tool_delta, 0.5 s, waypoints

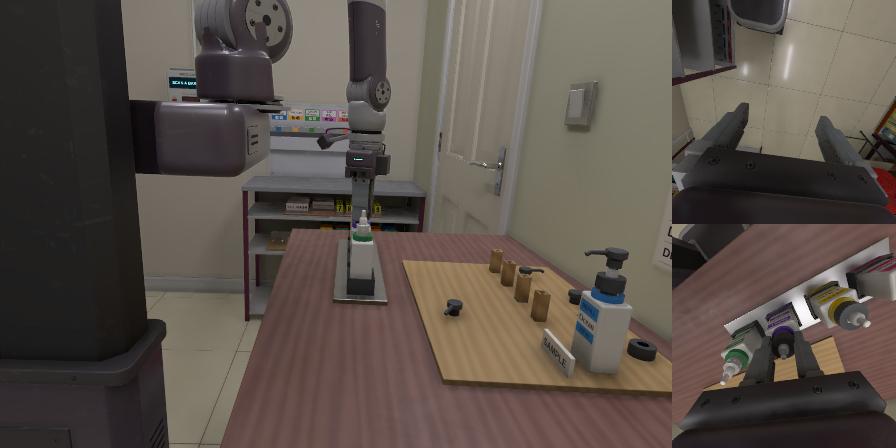R 58 180 786, 0 100 0, 32 0 95, 29. L -568 38 991, 0 100 0, -100 0 -1, 94. Base. Camera 310, 1 25 97, 100 -4 0

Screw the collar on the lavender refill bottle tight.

R500500501500500634471 L500500500 B500500500
